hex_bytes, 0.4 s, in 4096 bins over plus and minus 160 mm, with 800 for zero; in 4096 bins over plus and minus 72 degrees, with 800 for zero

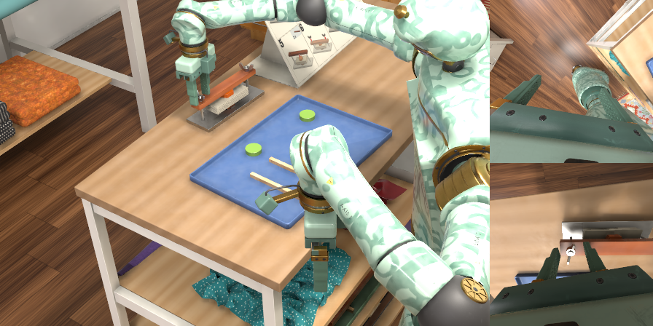R -176 1012 1598, 0 100 -1, 48 1 88, 45. L 67 879 880, 0 100 0, 8 0 100, 110. Base. Camera 1098, -4 61 79, 100 6 0

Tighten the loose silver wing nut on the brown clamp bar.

7F37F88077FA8002AF96C800800800800800800000800800800
